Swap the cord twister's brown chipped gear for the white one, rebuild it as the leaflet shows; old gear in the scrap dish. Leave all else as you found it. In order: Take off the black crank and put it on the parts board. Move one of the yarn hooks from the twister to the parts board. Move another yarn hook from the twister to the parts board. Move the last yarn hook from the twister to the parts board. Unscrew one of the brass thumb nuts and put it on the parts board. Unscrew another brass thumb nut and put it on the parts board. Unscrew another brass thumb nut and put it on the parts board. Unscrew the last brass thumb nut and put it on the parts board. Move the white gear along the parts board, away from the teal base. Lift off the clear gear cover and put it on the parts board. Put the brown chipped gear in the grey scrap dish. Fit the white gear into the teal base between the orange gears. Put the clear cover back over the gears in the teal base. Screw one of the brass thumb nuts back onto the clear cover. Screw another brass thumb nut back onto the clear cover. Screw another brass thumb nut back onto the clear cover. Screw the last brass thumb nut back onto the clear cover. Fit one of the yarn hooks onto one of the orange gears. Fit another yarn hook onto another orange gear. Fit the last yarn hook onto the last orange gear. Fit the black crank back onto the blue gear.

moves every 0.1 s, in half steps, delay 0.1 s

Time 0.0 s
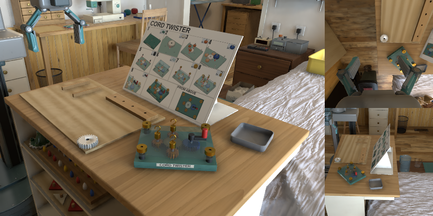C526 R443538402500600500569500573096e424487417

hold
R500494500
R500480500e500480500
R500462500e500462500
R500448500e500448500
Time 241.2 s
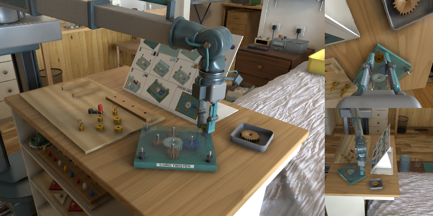C526 R532593413500600500555500416023e512534427

R500500500500512500500
R500500500500522500500
R500500500500526500500
R500500500500522500500
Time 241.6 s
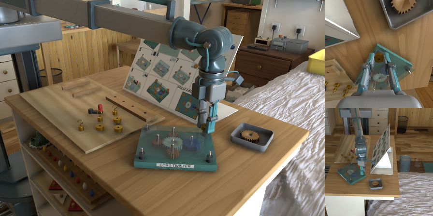C526 R532593413500600500550500413023e512534427

R500500500500514500500
hold
hold
hold
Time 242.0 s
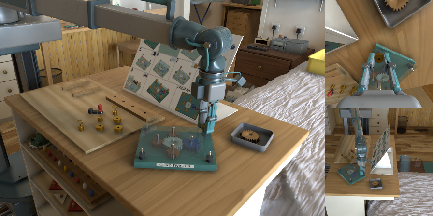C526 R532593413500600500541500409023e512534427

R500500500500502500515
hold
hold
hold
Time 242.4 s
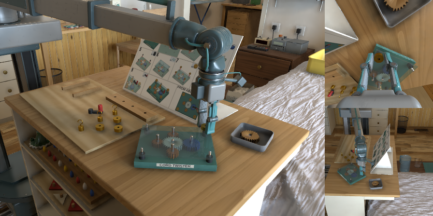C526 R532593413500600500541500409035e512534427

hold
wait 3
R494474502500496500500
R484454503500484500500
R450450507500452500500
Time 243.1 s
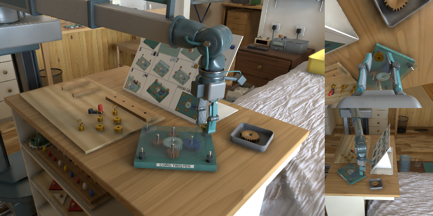C526 R532590413500600500542500409038e511533427

R413468512500416500500
R386488515500392500500
R378500516500382500500
R376506516500378500500
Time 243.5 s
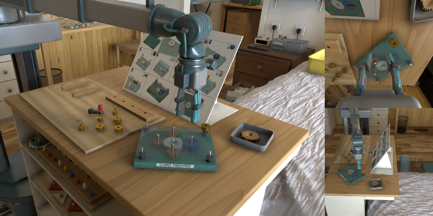C526 R517585415500600500581500441038e499527429

R375508519500376500500
R374508517500378500500
R375508519501378502500
R377508518499380503500
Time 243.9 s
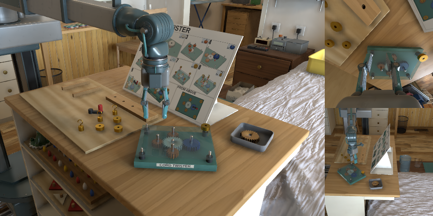C526 R494586418501600500599499512038e477527433

R381508517499384503500
R397506515500400500500
R420504509500422500500
R455502505500454500500
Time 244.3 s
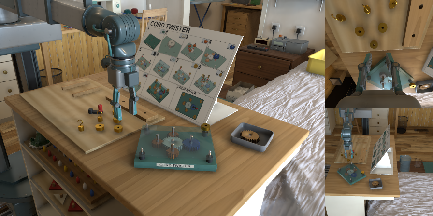C526 R474588421501600500570500571038e457529437

R480502503
R496502499501494502500
hold
hold
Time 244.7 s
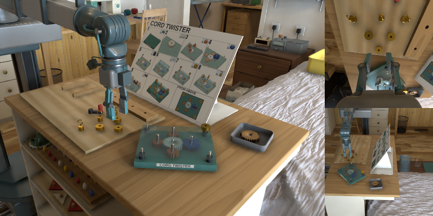C526 R470588422500600500559500581038e451529438

R500514500
R500532500
R500548500
R500554500
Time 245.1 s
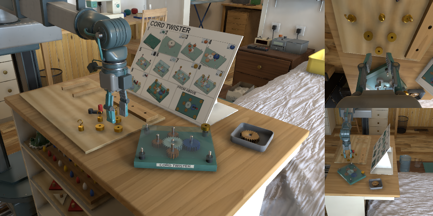C526 R470591422500600500559500581038e452531438

R500546500
R500536500
R500522500
hold
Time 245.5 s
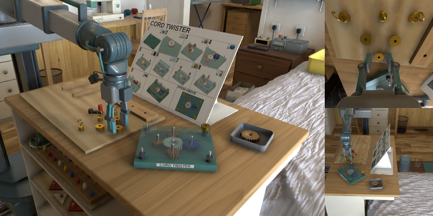C526 R470599422500600500559500581038e452538438

hold
R500500500500498500462
hold
hold
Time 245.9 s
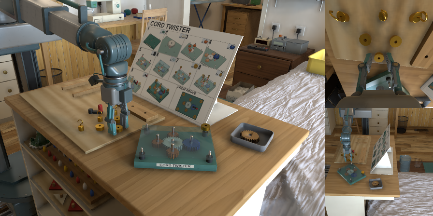C526 R470600422500600500559500581034e452539438

hold
hold
hold
hold
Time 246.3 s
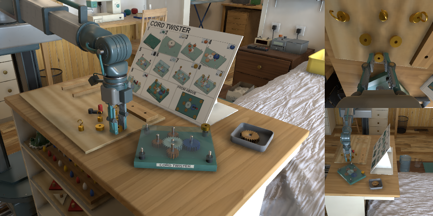C526 R470600422500600500558500581023e452539438

hold
R500476500
R502450499500496500500
R506428487500472500500
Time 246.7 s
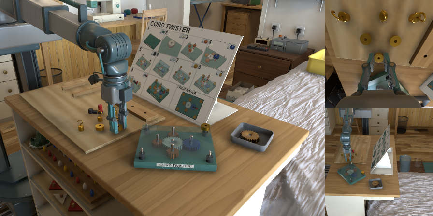C526 R470598422500600500558500581023e452539438

R514422474500440500500
R523442458500410500500
R529466450500390500500
R532486446500380500500
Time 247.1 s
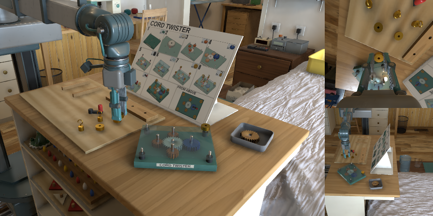C526 R473586417500600500523500597023e454528434

R531494444500376500500
R529498445500376500500
R529498445499376498500
R531498444499376498500
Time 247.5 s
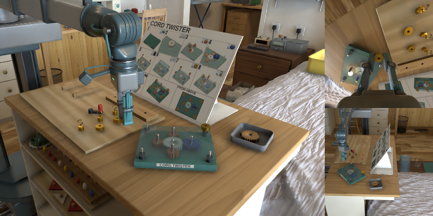C526 R479585407500600500450499586023e460526425

R531498444497376499500
R531498444498374501500
R531498444498374501500
R532498446500376500500
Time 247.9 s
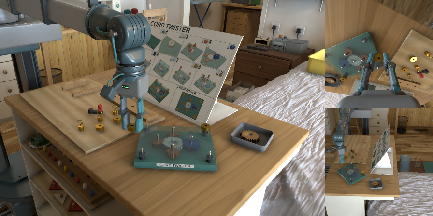C526 R484584397500600500404500527023e465526415

R530498447500380500500
R524496455500398500500
R518496466500422500500
R510498481500454500500
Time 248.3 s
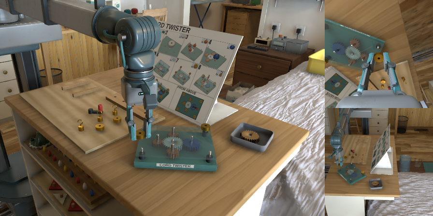C526 R489584389500600500406500465023e471526406

R504500492500478500500
R501500497
hold
hold
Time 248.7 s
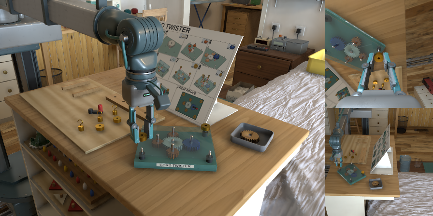C526 R490584386500600500416500446023e472526404

R500518500
R498534501
R498542501
R500536500
R500522500
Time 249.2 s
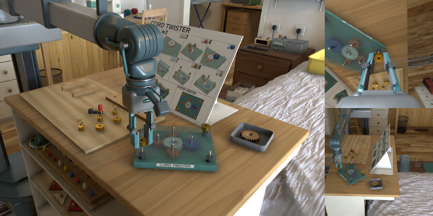C526 R490588386500600500416500447023e472530404

hold
hold
hold
R500502500500550500500
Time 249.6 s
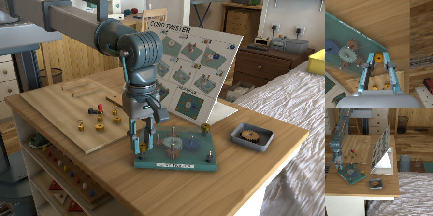C526 R490591386500600500415500447023e472532404

R500502500500600500500
R500502500500634500500
R500502500500642500500
R500502500500644500500
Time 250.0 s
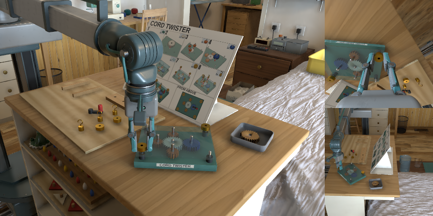C526 R490591386500600500400500502023e472532404

R500502500500646500504
R500502500500646500500
R498502501500646500500
R498502501500646500500
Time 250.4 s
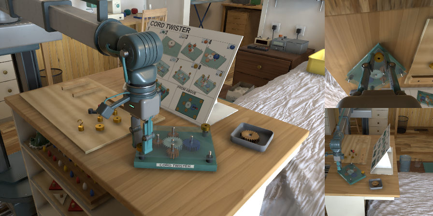C526 R490591386500600500439500579023e472532404

R498502501500646500500
R498502501500646500500
R498502501500646500500
R498502501500646500500
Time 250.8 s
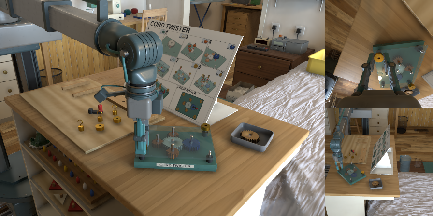C526 R490591386500600500524500597023e472532404

R498502501500646500500
R499502503500646500500
R499502503500646500500
R499502503500646500500
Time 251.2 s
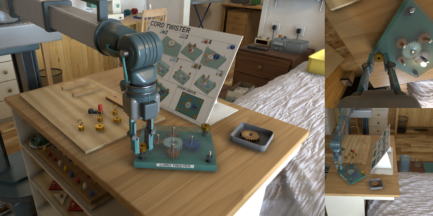C526 R490591386500600500591500542023e472532404

R499502503500646500500
R499502503500646500500
R499502503500644500500
R499502503500644500500
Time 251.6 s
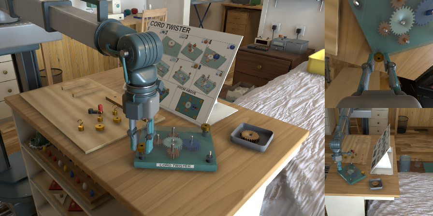C526 R490591386500600500589500455023e472532404

R501502502500646500500
R501502502500646500500
R501502502500630500537
R501502502500546500500
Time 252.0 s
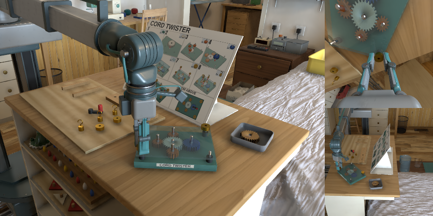C526 R490591386500600500521500402023e472532404

R501502502500452500500
R500500500500386500500
R499498498500362500500
R499500498500356500500
